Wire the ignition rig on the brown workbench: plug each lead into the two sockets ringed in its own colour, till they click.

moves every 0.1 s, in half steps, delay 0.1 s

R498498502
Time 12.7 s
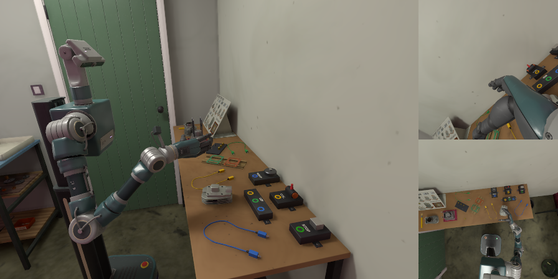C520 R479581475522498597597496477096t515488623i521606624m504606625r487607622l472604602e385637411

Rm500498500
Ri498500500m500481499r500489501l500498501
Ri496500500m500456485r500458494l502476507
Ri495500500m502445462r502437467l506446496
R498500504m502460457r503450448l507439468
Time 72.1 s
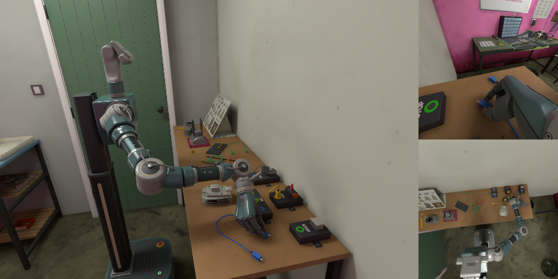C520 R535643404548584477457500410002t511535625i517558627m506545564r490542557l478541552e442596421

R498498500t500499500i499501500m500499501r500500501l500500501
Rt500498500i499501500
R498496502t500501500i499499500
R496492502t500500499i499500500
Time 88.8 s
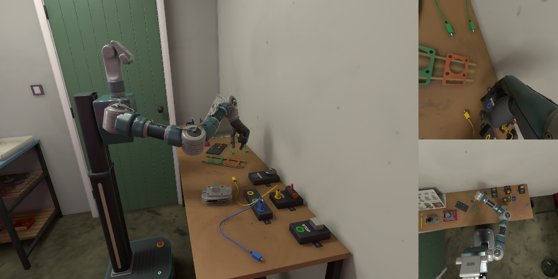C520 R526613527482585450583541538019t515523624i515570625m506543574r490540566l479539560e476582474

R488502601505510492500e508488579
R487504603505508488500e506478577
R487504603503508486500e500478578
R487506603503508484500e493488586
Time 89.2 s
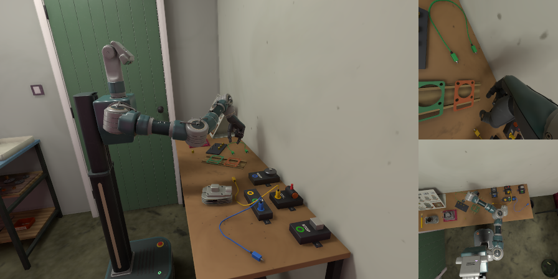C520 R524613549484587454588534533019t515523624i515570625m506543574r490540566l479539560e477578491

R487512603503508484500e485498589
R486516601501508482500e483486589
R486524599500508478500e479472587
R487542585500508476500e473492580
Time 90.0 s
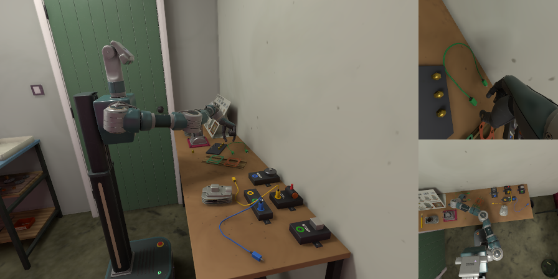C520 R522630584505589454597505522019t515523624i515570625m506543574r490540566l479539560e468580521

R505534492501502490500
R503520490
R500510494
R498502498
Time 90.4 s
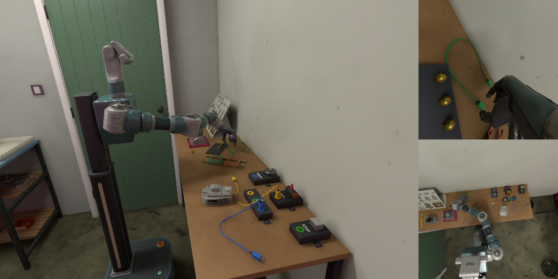C520 R523637583510588454598499520019t515523624i515570625m506543574r490540566l479539560e467583521

hold
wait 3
R498498498
hold
hold
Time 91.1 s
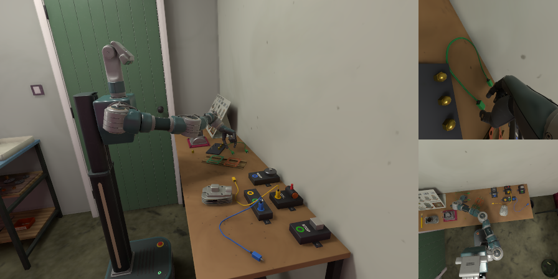C520 R523637583510588454598500520019t515523624i515570625m506543574r490540566l479539560e467583520

hold
R501506492498502500500t500501500i500499500
R505514486t501507499i501493499m500500499r500500499l500500499
R507522485500504500500t500502500i500498500m500501500r500501500l501500500
R507526485500506500500t501508499i501493499m500501499r500500499l500500499
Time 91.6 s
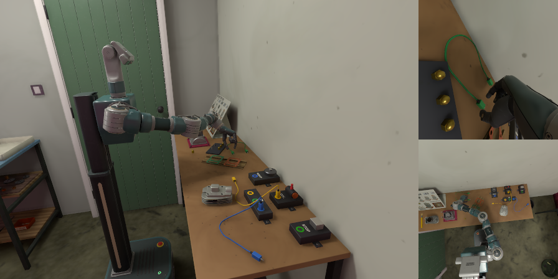C520 R524639581509588453598500519013t515527624i516567625m506543574r490540566l479539559e467585520

R505526490t499498501i499502501m500500501r500500501l500500501
R502520498
R500512500
R498508500t500499500i500501500
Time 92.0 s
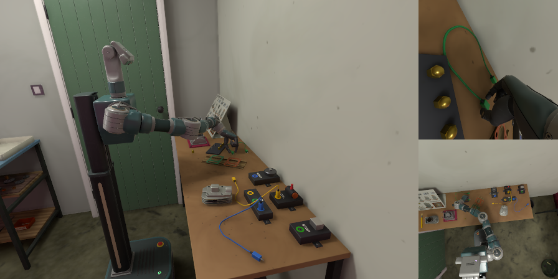C520 R525644580508588453599500517014t515526625i515567626m506543574r490540566l479539560e466587521

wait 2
Ri500501500
Rt501500500
Rt500503500i500498500
R498502500t501505500i501495500
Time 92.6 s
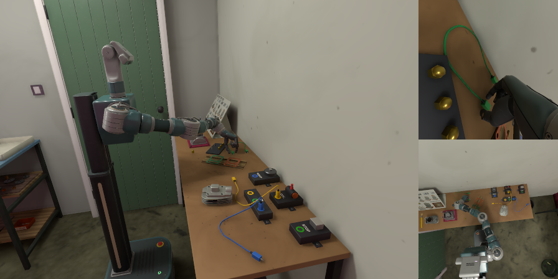C520 R526644580509588453599500517015t514526624i515567625m506543575r490540566l479539560e466587521

R498496500
Rt501505500i501494500
Rt500504500i500495500
Rt500504500i500495500
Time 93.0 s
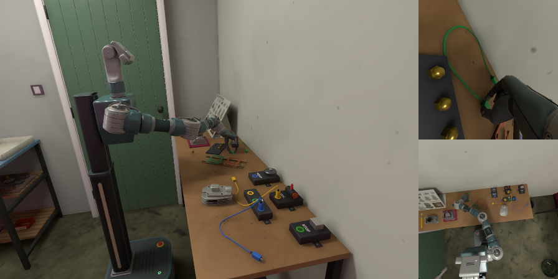C520 R526644580508588453599500517005t515532624i516561626m506543575r490540566l479539560e466587521

Rt500505500i501495500
R498498498t500503499i501497499
Rt501509497i502490497m500500498r500500498l500500498
Rt501516494i502484493m500500497r500500497l501500497
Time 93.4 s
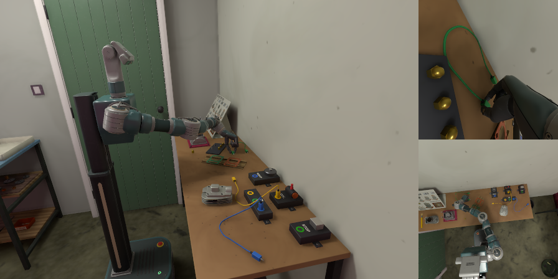C520 R526644580508588453599500517003t515534624i516559626m506543574r490540566l479539560e466587521

Rt502518493i503482492m500500497r500500497
Rt502518494i503482493m500500497r500500497l501501497
R498490500t502520492i503480492m500500497r500500497
R498478500i503480492m500500497r500500497l500500498
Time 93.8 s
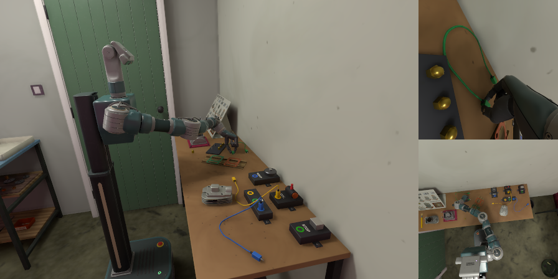C520 R526643580508588453599500517001t515535624i516558625m506543570r490540562l479540556e466586520

R498456498502498500500t503521492m500500497r500500497l500500498
R500430498m500500497l500500498
R504410494500494500500t503519493i500479491m500500497r500501497l500501498e521450484
R509398491500490500500
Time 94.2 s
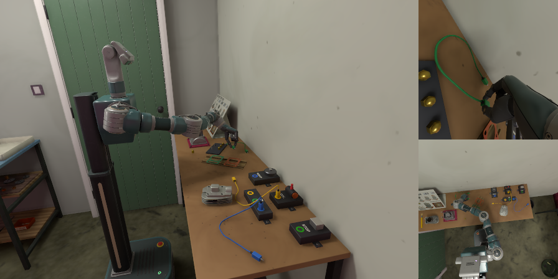C520 R526629579509588454598500520000t514536623i521558626m506544566r490540559l479540553e470579517

R515392485500486500500t506519493i499479490m500500497l500501498
R522392482502480500500m500501498r500501498e525430460
R526394478502472500500t507520493i502479491m500501498l500501499e524426448
R528394474502468500500
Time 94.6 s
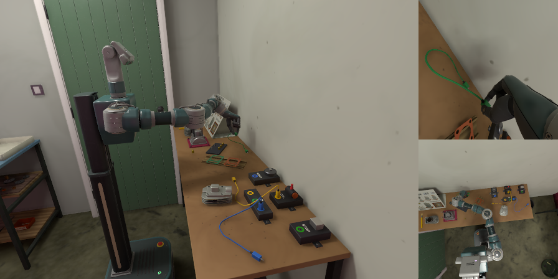C520 R531606576516589457594499534002t517535624i516558625m506544564r490541556l478541551e476565507

R528394474502466500500t502521492i503480492m500501499r499502499
R528396474500464500500
R528394476500464500500
R526392478502466502500e501450466
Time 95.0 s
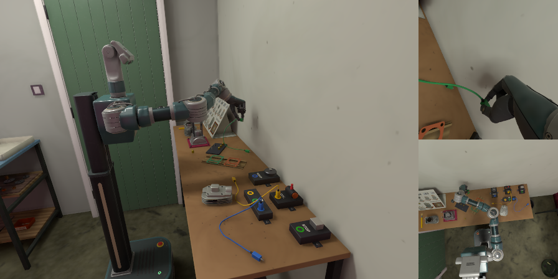C520 R538583570527589463581500558002t517535624i516558625m506545563r490543556l478542551e478555496

R522392482502468502500
R515392487502472500500
R507394493502478500500
R500396498502486502500
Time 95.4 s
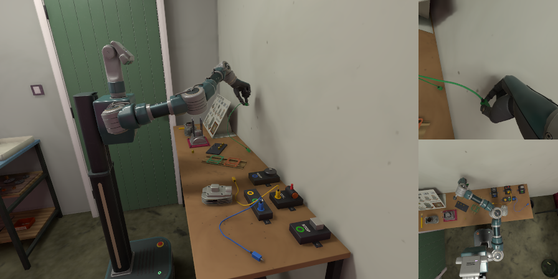C520 R543560567533590470568500574002t517535624i516558625m506545563r490543556l478542551e477544493

R498400502502492502500
R496404502504496502500t500520492i504479491
R490406499506500504500
R482406495507500507500
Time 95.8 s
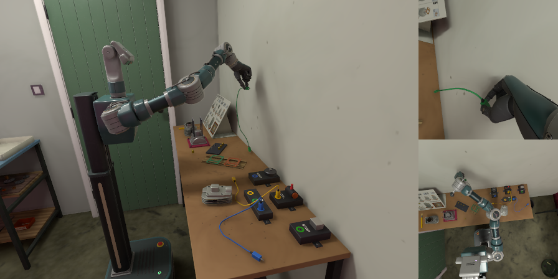C520 R542538567531591474565499576002t517535624i516558625m506545563r490543556l478542551e472533500

R469418491507500509500e472446518
R457440486507500509500
R443466481507500509500
R432486476507500509500
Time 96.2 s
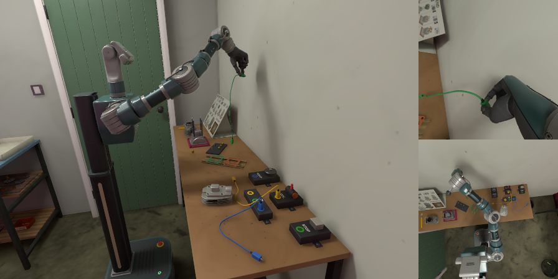C520 R533525564525595480565499576002t516535624i516558625m506545563r490543556l478542551e469525498

R418496473505500508500
R404500470503502506500
R396500471502502504500
R394498471502500504500e504506448
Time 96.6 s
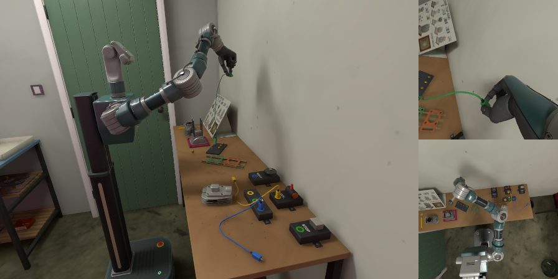C520 R514524558522596483565499576002t516535624i516558625m506545563r490543556l478542551e472528484

R396500471e498498450
R400500472e489480445
R406500474e479464444
R414500477e476466452
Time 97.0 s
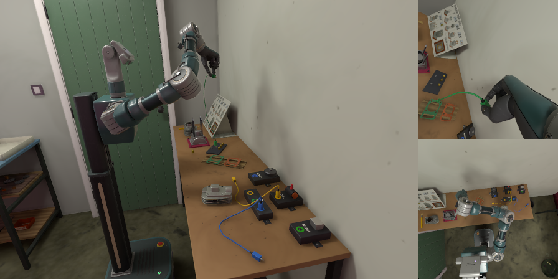C520 R493524551521596484565499576002t516535624i516558625m506545563r490543556l478542551e470524472

R423504480e475470458
R435510483e481480466
R445520485
R455536490498500500500
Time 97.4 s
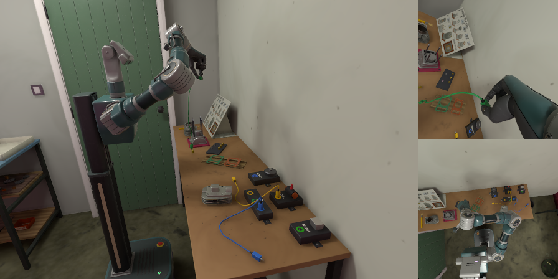C520 R479527547521596484565499576002t516535624i516558625m506545563r490543556l478542551e466520464

R465550489
R473556486
R484560477
R493566463
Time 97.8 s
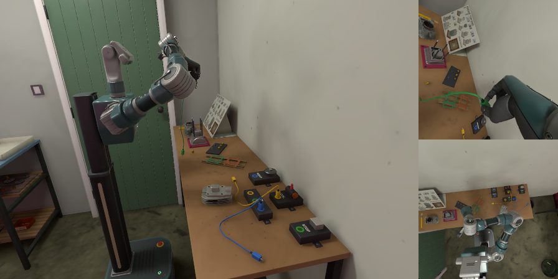C520 R473539543521596483565499576002t516535624i516558625m506545563r490543556l478542551e467525458

R502570448
R507574438
R510574433498496500500e481560416
R510574429498492500500e468564407
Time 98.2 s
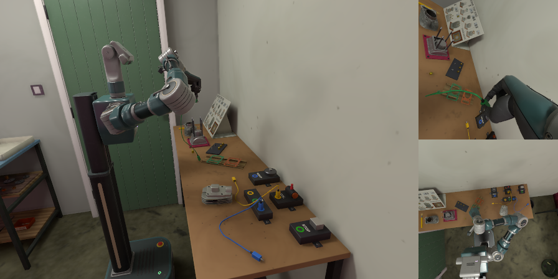C520 R475555529521596483564500577002t516535624i516558625m506545563r490543556l478542551e465538443

R512574427500490498500e456574402
R516574425500486498500e445582407
R522574428498480500500t500519493e432578406
R526576432498478500500e419564413
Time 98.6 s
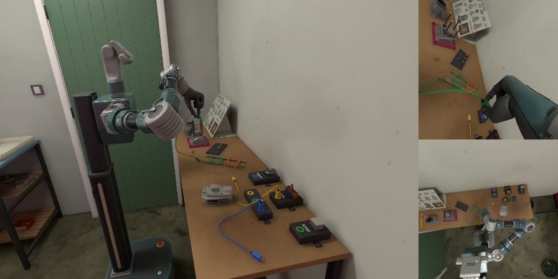C520 R480572513524596485555499584002t516535624i516558625m506545563r490543556l478542551e454554422

R527580440498476498500e414548425
R532582448498472498500
R535582463498468496500
R536578477498464496500
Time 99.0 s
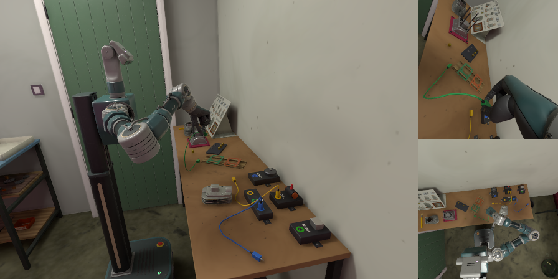C520 R487590501528595489536500593002t514535624i516558625m506545563r490543556l478542551e438563410

R535570491498462496500
R534566499500462496500
R532560505500464496500t503520493
R527552508500468494500
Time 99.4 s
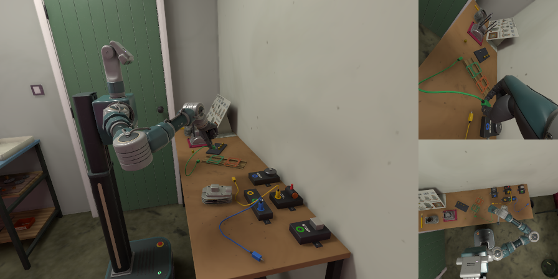C520 R495605500532595497509500600002t514535624i516558625m506545563r490543556l478542551e436568409

R521540512500474496500
R515528511500480496500
R509516507500488498500
R502506504
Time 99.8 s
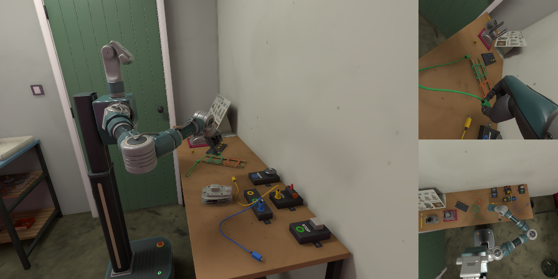C520 R500612502534594503494500600002t514535624i516558625m506545563r490543556l478542551e439571411

hold
hold
hold
hold
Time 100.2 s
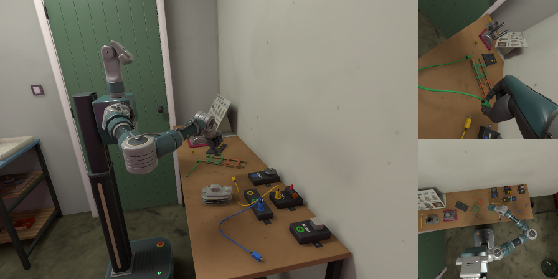C520 R500612502534594503493500600002t514535624i516558625m506545563r490543556l478542551e439571411

Rt504520493
hold
R498498504
hold
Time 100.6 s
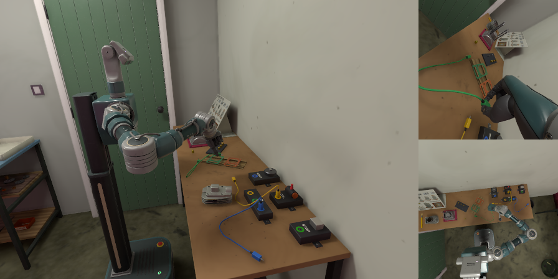C520 R500612502534594503494500600002t515535624i516558625m506545563r490543556l478542551e440571411

hold
hold
hold
hold
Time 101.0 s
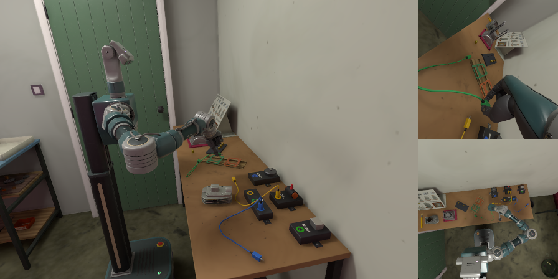C520 R500612502534594503494500600002t515535624i516558625m506545563r490543556l478542551e440571411

hold
hold
R505516508498494496500
R515536515500486494500
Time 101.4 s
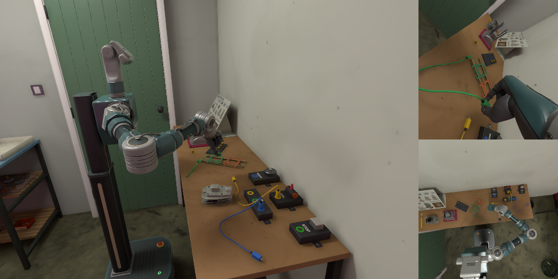C520 R500613503535593503492500600002t515535624i516558625m506545563r490543556l478542551e440571412

R524558522501476492500
R530572527501470490500
R534582529503468488500e530536531
R536584529503466486500
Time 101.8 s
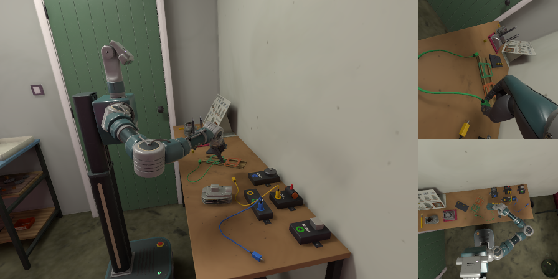C520 R508628509540591512471500596002t515535624i516558625m506545563r490543556l478542551e446578418

R530574523503470488500
R523558516503478490500
R515540507502488494500
R508528503t503515495i503484494
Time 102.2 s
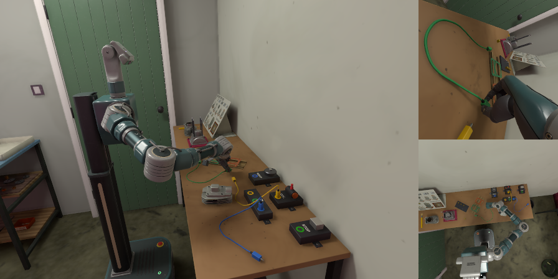C520 R514642512543588521455500590002t515535624i516558625m506545563r490543556l478542551e450586424

R504516502t501505498i501494498
R502506502t500499500i499500500
R500502502t500499500i499501500
Rt500499500i500502500
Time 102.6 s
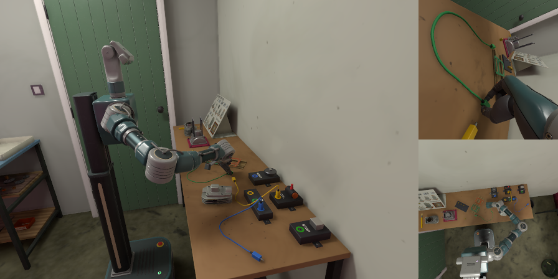C520 R515644512543588521455500589005t515533624i516559626m506545563r490543556l478542551e451587425

Rt500498500i500502500
R496498502i500502500
R496492502498500506500t500493500i499509500m500500502r500499502l500499501
R494482501493500511500t500492500i499510500m500499507r500498506l500500503
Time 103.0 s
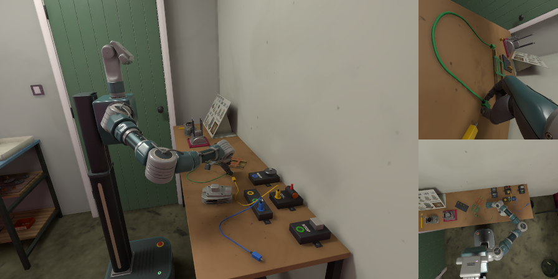C520 R514644512541589521455500590010t515530624i516563626m506545563r490543556l478542551e451587425

R492474503490502519500m500499505r500499504l500499503
R490472503490506525500i500503500m500499507r500497504l501498506
R494474501490512529500m500499505r500498504
R496478502490518529500m500500505l500500503e523482518
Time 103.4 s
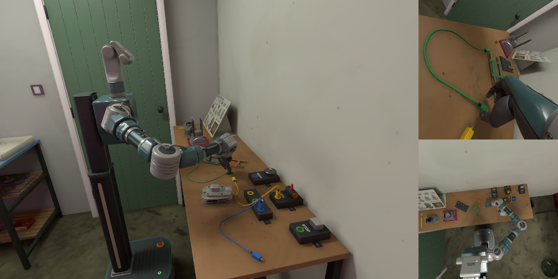C520 R512639512526596512460499592019t515523624i515571626m507543571r490539562l478539557e455584428

R496484504492524527500l500500502e517484513
R498490504494528524500r500500502e507490507
R498496502499538514500r500501502e495494492
R498498502503548506500
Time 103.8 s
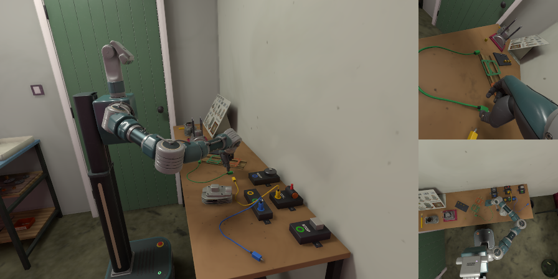C520 R512637512511599505482497598019t515523624i515571626m507544574r490539565l478539559e457581429

R496498500506556502500
R496498500506560502500
R498500502506564502500
R498500504506564502500
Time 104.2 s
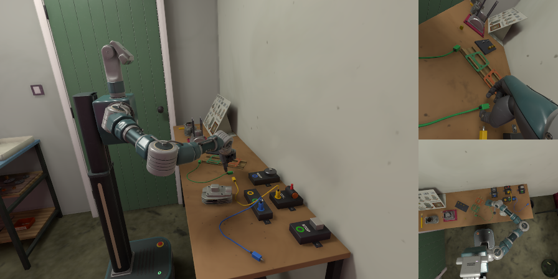C520 R512637512510599504526493596019t515523624i515571626m507544574r490540566l478539559e452580423

R496498504508564503500
R496500502508566503500
R498500502506566502500
R500498502506564502500
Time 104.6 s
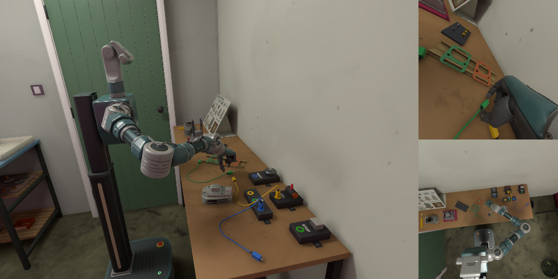C520 R511637512510599505568489572019t515523624i515571626m507544574r490540566l478539559e449581420

R500498502506566502500
R498500500506566502500
R498500502506566502500e516524525
R500498502506564502500
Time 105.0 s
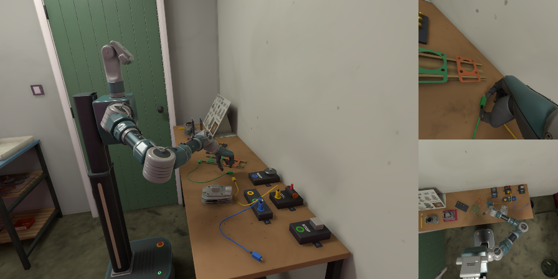C520 R512637512510599505594489531019t515523624i515571626m507544574r490540566l478539559e451587424

R500498502506564502500
R498500502506566502500
R498500502506566502500
R498500502506564504500e528524550
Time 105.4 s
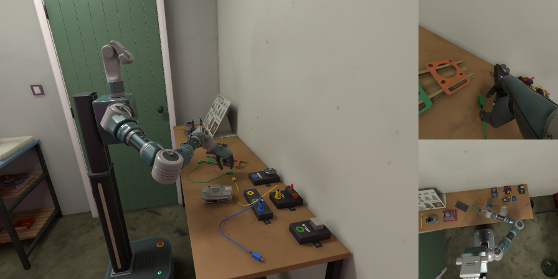C520 R512636512511599505598490482019t515523624i515571626m507544574r490540566l478539559e456594434

R496500502504558504500
R498500502504552502500
R496500502508542497500
R494500500511536489500
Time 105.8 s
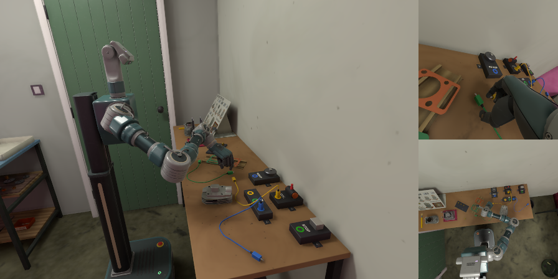C520 R512637512512599507584493445019t515523624i515571626m507544574r490540566l478539559e460599443

R490500499513530483500
R488502499516524479500
R488504499518522477500
R490504499520522476500e483516493
